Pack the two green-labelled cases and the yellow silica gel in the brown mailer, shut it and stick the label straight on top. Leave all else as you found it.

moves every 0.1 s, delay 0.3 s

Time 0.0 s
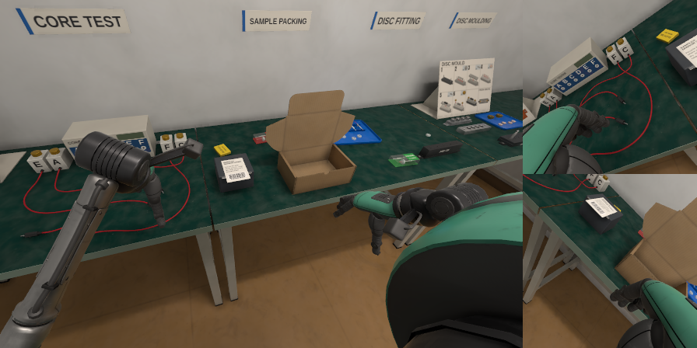C541 R556609326500600501452499587096t515488623i521606624m504606625r487607622l472604602e596581229 L442593331500600501549501413096t515512623i521394624m504394625r487393622l472396602e424590243 E471538

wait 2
Li501500500r500511501l500502501
Li502500500m501500500r500542494l502524507
Lm502500500r502564467l506554496
Li502500500r503553448l507562468
Lr502525452l504540454
Ll502513464
hold
Lr500500498
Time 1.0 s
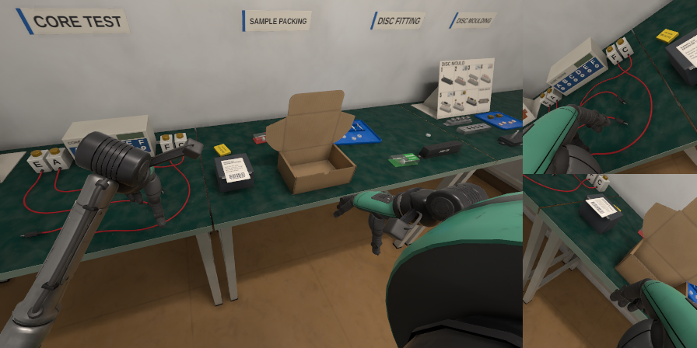C541 R556609326500600501452499587096t515488623i521606624m504606625r487607622l472604602e596581229 L442593331500600501549501413096t515512623i523395624m506394625r489456593l477448599e424590243 E471538

Lr500500499l501500498
Ri501500500r500489501l500498501
Ri502500500m501500500r500458494l502476507 Ll500500498
Rm502500500r502436467l506446496 Ll500500498
Rm502500500r503447447l507438468
Ri501500500r502475452l504460454 Ll500500498
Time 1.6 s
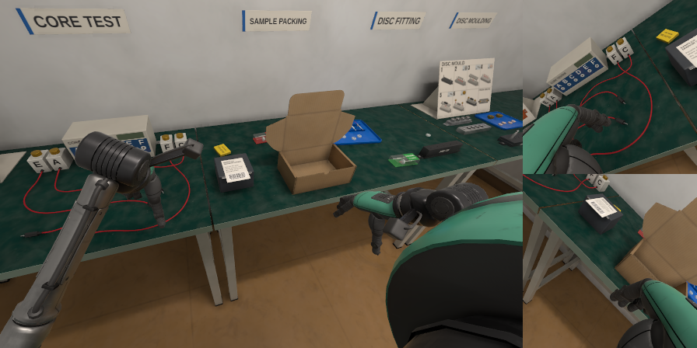C541 R556609326500600501452499587096t515488623i521606624m504606625r487605622l472604602e596581229 L442593331500600501549501413096t515512623i524395624m506394625r490460566l479461562e424590243 E471538

hold
Rl501500485
Ri500498501r500500498l501500494 Li500502501
R496500505499501503500t500506501i500491501m500494500l501500496 L491502499500499500500t500495501i500508501m500505500e490498497
R489501513497504506500t500511501i500486501m500488500 L476505498500498500500e475493492
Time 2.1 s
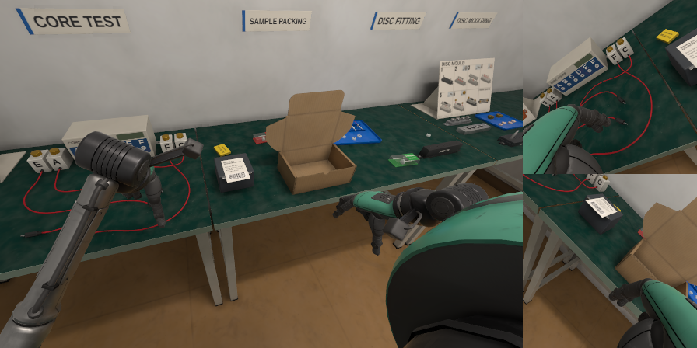C541 R556609326500600501452499587096t515488623i524605624m506606625r490540569l478539566e596581229 L442593331500600501549501413096t515512623i524395624m506394625r490460566l478461560e424590243 E471538

R481503522494506510500t500511501i500488500m500488500 L458509498500497500500m500505500e467493485
R475504529493508514500t500512500i500491499m500488500 L445512497500496500500t500495501m500505500e470496481
R476504527493508514500t500506500i500496500m500495500 L438514496500496500500t500493501i500502500m500503500r500500499
R482502521495506510500t500506500i500497500m500495500 L437513495500496500500t500484502i499507501m500506500r500500497l501499498
R490501511498504506500t500505500i500497500m500498500r500500499 L437513495500496500500t500497500i500501500m500502500r501500500l501500500
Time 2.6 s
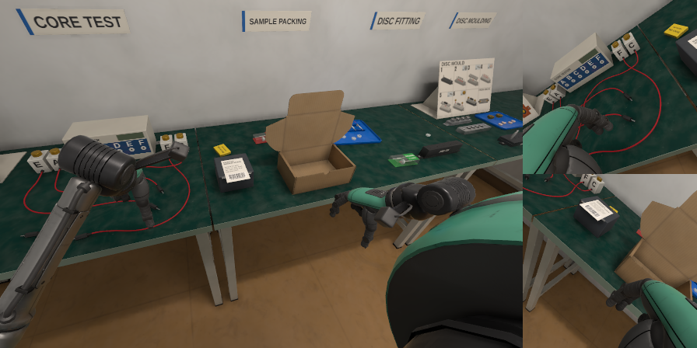C541 R552609331492600497456499590082t515497624i524592626m506596625r490540567l479539560e596584236 L433595330500600501550501414092t515507624i524403625m506399625r490460566l478461560e416588240 E471538

R496500504t500512500i500494500m500494499r500500498l500500498 L437514495500495500500t500503499i500498500r500500501
R499500500500500501500t500503500i500499500m500499500r500500499l501500500 L437514495500495500500m500499500
R500499500t500498500i500502500m500499500l500500501 L437513495500495500500
Rr500500501l500500501 L437513496500496500500
L437513496500496501500
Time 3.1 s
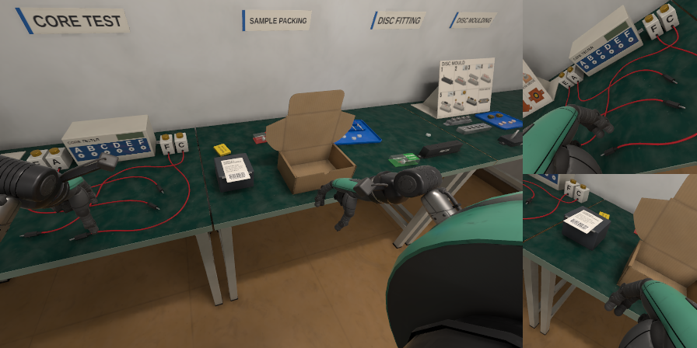C541 R544611340476597491464500593064t515508624i523585625m506588625r490540566l479539559e595588246 L401602328500600501557500418080t515499625i524405626m506404625r490460566l479461559e405587230 E471538

L439513496500495501500
L442513495500495500500
L452511496500496500500
L464507497
L480504499
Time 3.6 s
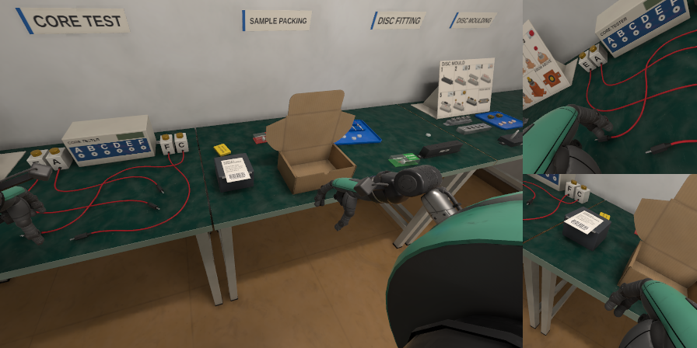C541 R544610340476597491464500593066t515507624i523587625m506587625r490540566l478539560e595588247 L369608326500600500563500422085t515503624i524403626m506403625r490460566l479461559e398583226 E471538

L492501500500499501500
hold
hold
hold
hold
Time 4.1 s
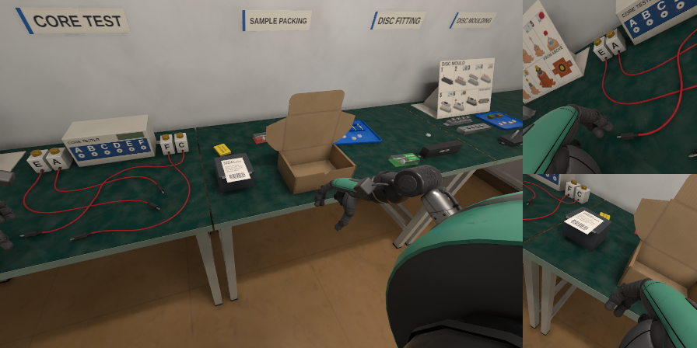C541 R544610340476597491464500593066t515506624i523587625m506587625r490540566l478539560e595588247 L353612325501600500566499425085t515503624i524403626m506403625r490460566l479461559e396580228 E471538

hold
B502496499
B505489498
B509480496
L502500503500500500500 B512473495
B515465494
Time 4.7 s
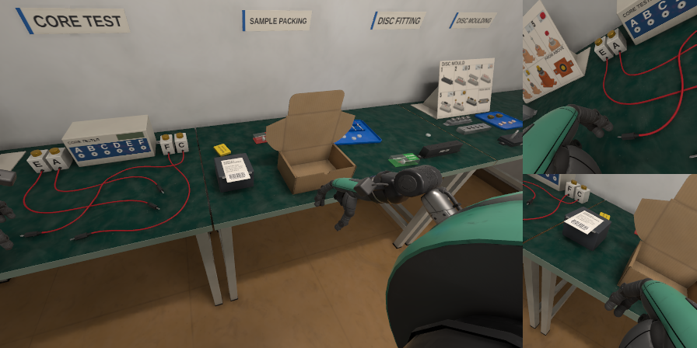C541 R544610340476597491464500593066t515506624i523587625m506587625r490540566l478539560e595588247 L353612325500600500566500425085t515503624i524403626m506403625r490460566l479461559e396580228 E471538

B518459493
B521453491
B524447490
B526442489
B527438489
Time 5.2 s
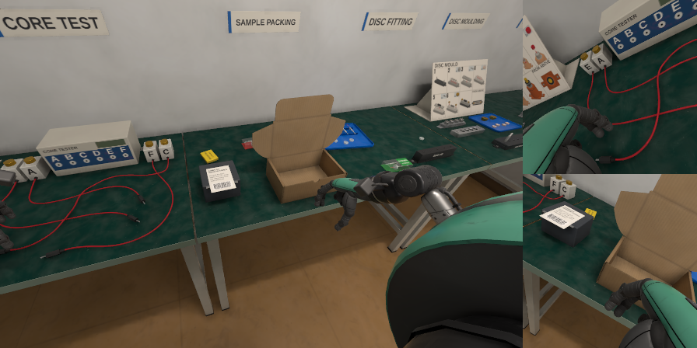C541 R544610340476597491464500593066t515506624i523587625m506587625r490540566l478539560e595588247 L353612325500600500566500425085t515503624i524403626m506403625r490460566l479461559e396580228 E471538

B528435488
B530433488
B530431487
L500500500 B530431487
B530431487
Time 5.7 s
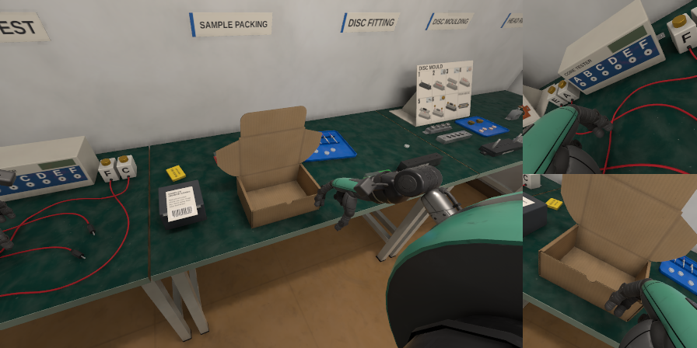C541 R544610340476597491464500593066t515506624i523587625m506587625r490540566l478539560e595588246 L353612325500600500566500425085t515503624i524403626m506403625r490460566l479461559e396580227 E471538

B530433488
B529435488
B527439489
B525443489
B523447490
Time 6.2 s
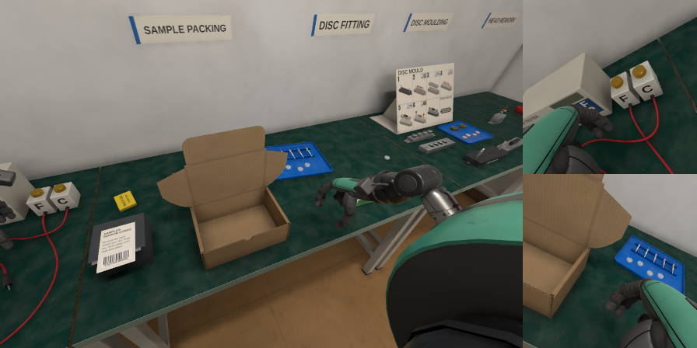C541 R544610340476597491464500593066t515506624i523587625m506587625r490540566l478539560e597588249 L353612325500600500566500425085t515503624i524403626m506403625r490460566l479461559e398580231 E471538

B521453491
B519459493
B515466494
B512473495
B508481496
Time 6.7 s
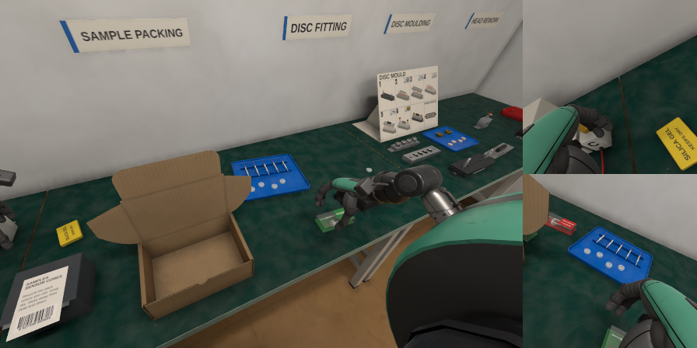C541 R544611339476597490464500593066t515506624i523587625m506587625r490540566l478539560e594588246 L353612325500600500566500425085t515503624i524403626m506403625r490460566l479461559e396580227 E471538

B505489498
hold
hold
hold
hold
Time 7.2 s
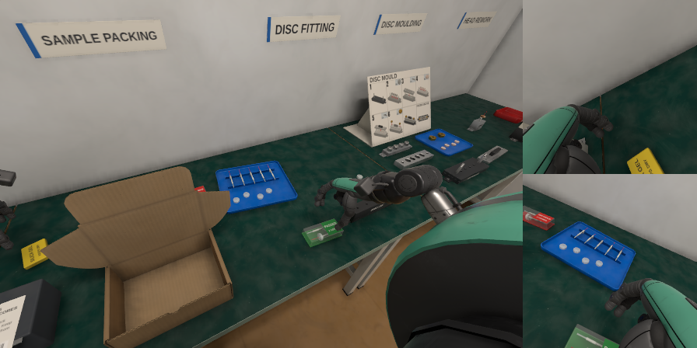C541 R544611339476596490464500593066t515506624i523587625m506587625r490540566l478539560e594588246 L353612325500600500566500425085t515503624i524403626m506403625r490460566l479461559e396580227 E471538

hold
E501500
E514503
E541509
E572516
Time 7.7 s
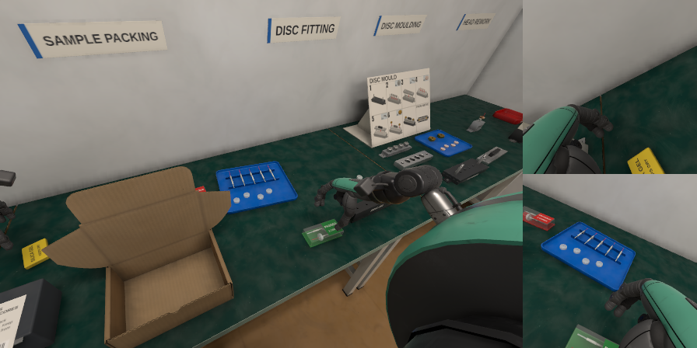C541 R544610340476597491464500593066t515506624i523587625m506587625r490540566l478539560e595588247 L353612325500600500566500425085t515503624i524403626m506403625r490460566l479461559e396580227 E471538

E592520
E591520
E568515
hold
hold
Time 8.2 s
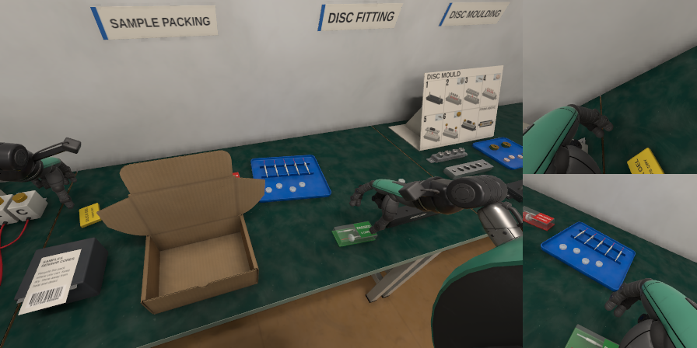C544 R562609330475597495480500598066t515506624i523587625m506587625r490540566l478539560e597587230 L372611348500600500553500415085t515503624i524403626m506403625r490460566l479461559e398579245 E481540

hold
hold
hold
hold
R504509502 L501509499
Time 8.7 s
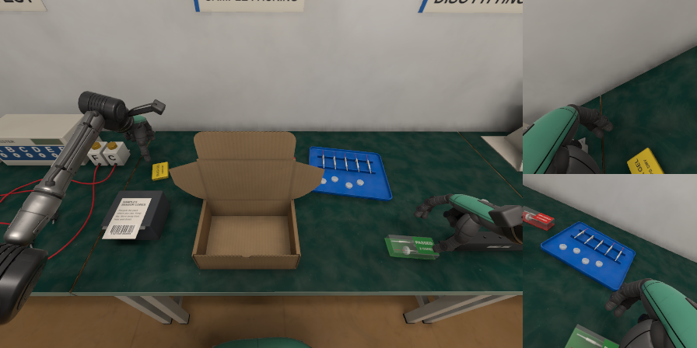C547 R589608308474597502509500600066t515506624i523587625m506587625r490540566l478539560e593585202 L412609379500600500526500404085t515503624i524403626m506403625r490460566l479461559e407577273 E497543

R507519504 L502519498
R509530505500501500500 L503531497500499500500
R509535505 L504536498
R506537503 L503538498
R503534501t500502500i500498500m500498500 L502534499t500498500i500502500m500502500
R500528500t500505500i500497500 L500527499t500495501i500501500r500500499
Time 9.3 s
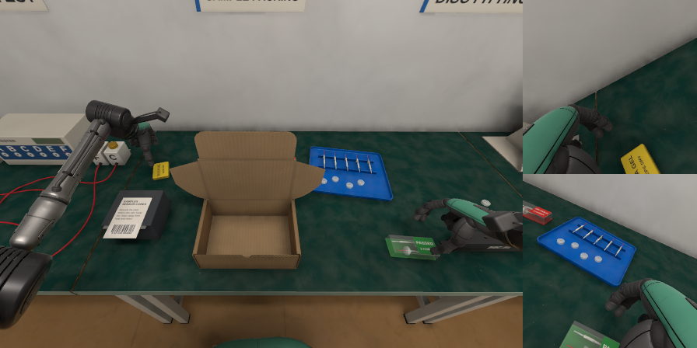C547 R591615309474597502509500600066t515506624i523587625m506587625r490540566l478539560e592586202 L412616379500600500527500404085t515503624i524403626m506403625r490460566l479461559e408579272 E497543

R500521499t500502500i500498500 L500520499t500490501i500503500m500504500r500500498l500499498
R500511499t500505500i500497500m500498500 L500510500t500498500i500499500m500501500r501500500l500499500
R500504499t500499500i501500500m500499500 Lt500502500i500501500r500500501l500500501
Lt500505499m501499500r500500501
Rt500502500i500497500m500497500 Lt500499500m501503501
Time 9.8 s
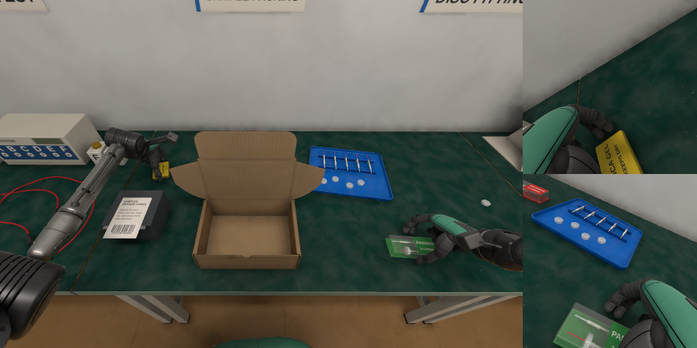C547 R593630310474597502510500600061t515510624i523585625m506586625r490540566l478539560e589588202 L413632378500600500527500404079t515499625i524405626m506405625r490460566l479461559e411583270 E497543

Rt500509500i500491500m500492500 Lt500491500i500506500m501509501
Rt500501500i499499500m500499500 Lt500490500i500511500m500511500
Rt500506500i500497500m500497500r500501499l501500499 Lt500497500m500505500
Rt500511499i499495500m500495499r500500497l501500497 Lt500502500i500499500m500500499
Rt501516498i499491499m500492498 Lt500494500i500498500m500501500r500500499l500500499
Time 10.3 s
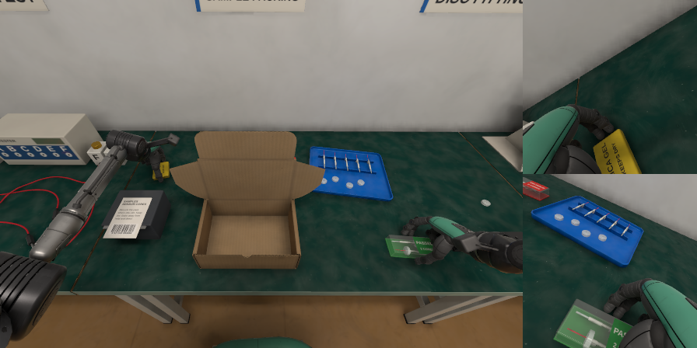C547 R593632310474597503510500600054t515512624i524581625m506582625r490540566l478539560e589588202 L413633379500600500527500404075t515497625i524407626m506407626r490460566l479461560e411583270 E497543

Rr500500497 Lt501487500i500501500m500504500r500500497l500500497
Rt501514498i500492499m500492499r500500497l501500497 Lt501484499i500506500m500507499l501500497
Lt500488499i499507500m500508499r500500497
Rr500500497 Lt500487499i499509500m500510499r500500497l501499497
Rr500501497l500500498
